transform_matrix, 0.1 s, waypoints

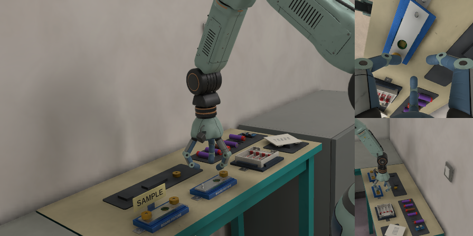R 413 -218 48, 0 0 -100, 93 -37 0, 54, tips 0 -35 136, 31 18 136, -30 17 136. Base. Camera 53 842 485, 38 -89 -25, -93 -37 -8
matrix: 0.371 0.928 0.003 0.413 0.928 -0.371 0.001 -0.218 0.002 0.002 -1.000 0.048; gripper: 0.054; thumb: 0.000 -0.035 0.136; index: 0.031 0.018 0.136; middle: -0.030 0.017 0.136
base: 0.000 0.000 0.000

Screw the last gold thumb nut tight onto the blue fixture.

matrix: -0.204 0.979 0.005 0.465 0.979 0.204 0.004 -0.221 0.003 0.006 -1.000 0.048; middle: -0.031 0.018 0.136
